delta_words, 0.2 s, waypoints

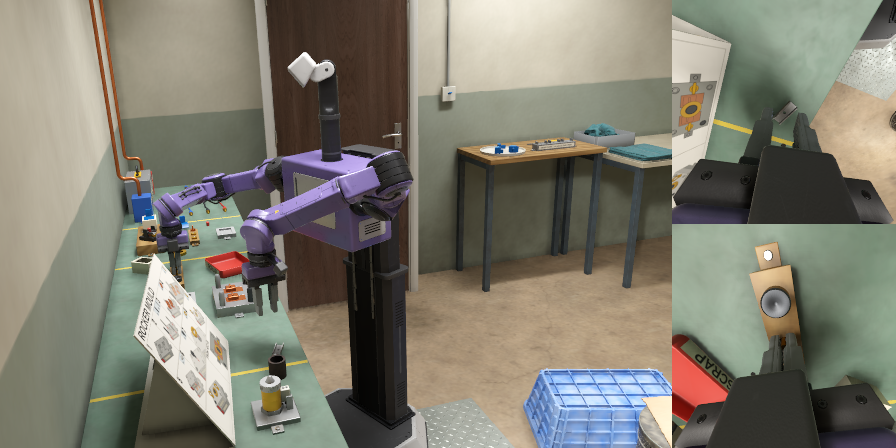R -545 710 1788, 0 100 0, -96 0 -27, 6. L -202 651 1359, 0 100 0, 90 0 44, 28. Base. Camera 755, -1 31 95, 100 4 0

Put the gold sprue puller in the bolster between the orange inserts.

R right 0 tipaway 0 close 6 B500500500
